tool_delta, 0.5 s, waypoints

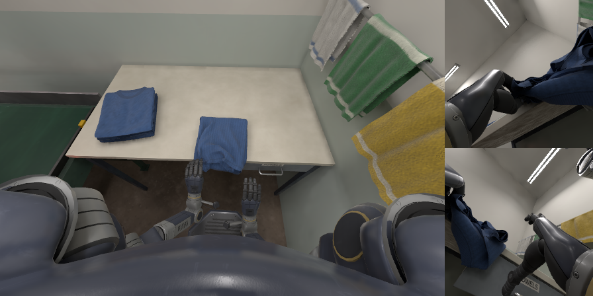R 106 663 197, 3 1 100, -5 -100 1, 96, tips 15 -36 107, 21 130 107, 3 130 108, -12 131 105, -31 125 84. L -103 640 286, 4 3 100, -5 100 -3, 4, tips 18 -43 122, 20 -64 126, 4 -60 125, -13 -56 122, -28 -56 110. Base. Head 3 60. Camera 1447, 0 87 50, 100 0 0

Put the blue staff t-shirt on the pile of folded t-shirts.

R520495601506516503500t500500500i500500500m500500500r500500500l500500500 L500500500500500500496t501479490i500519493m500508497r500500500l500500500 B500500500
